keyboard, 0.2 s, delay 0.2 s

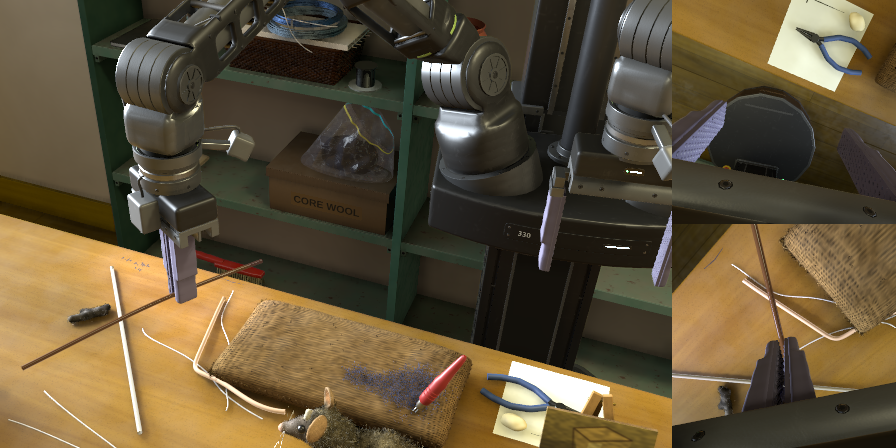R -166 553 687, 0 100 0, 62 0 -79, 4. L 304 485 658, 0 100 0, -98 0 20, 110. Camera 1526, 1 56 83, 100 -3 0

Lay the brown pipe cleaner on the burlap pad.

R> d30 s6 e8 x4
